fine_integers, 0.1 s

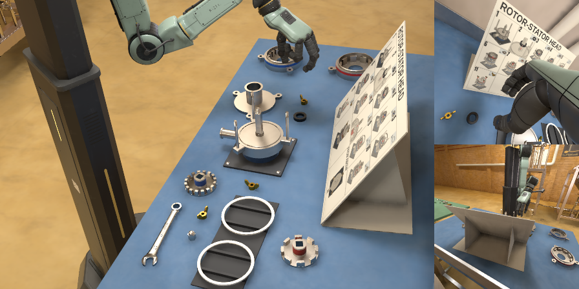R 456 -280 210, 0 0 -100, 30 -95 0, 56, tips 19 19 148, 31 94 150, 8 94 150, -13 48 79. Base. Camera -520 -1422 1110, 40 67 -62, 81 -57 -9
45624,-27978,21004,31012,4819,-22,5562,1942,1889,14849,3054,9354,14981,789,9368,14978,-1308,4834,7948,0,0,0

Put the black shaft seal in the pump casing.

45543,-27091,19490,31291,2365,-13,5605,1979,1878,14869,3057,9390,14976,787,9421,14986,-1309,4898,8009,16,0,2
